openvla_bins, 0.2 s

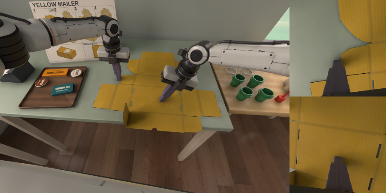R 80 9 581, -34 54 77, 94 26 23, 0. L -134 -98 668, -1 61 79, 100 7 -4, 0. Base. Head 8 53. Camera 483, 0 -61 -79

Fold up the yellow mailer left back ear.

128 128 128 128 128 128 1 129 125 124 128 136 123 1 128 128 128 128 128
